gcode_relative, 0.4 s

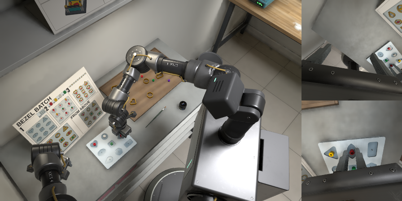R 468 -127 31, 0 0 -100, -93 38 0, 20. L 603 193 190, 0 0 -100, 0 -100 0, 110. Base. Camera 223 358 1267, 11 -51 -86, -96 -27 4

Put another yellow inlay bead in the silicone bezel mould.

T1 G91 G1 X4.2 Y-59.7 Z33.1 A0.4 B0.1 C0.0 S27.0
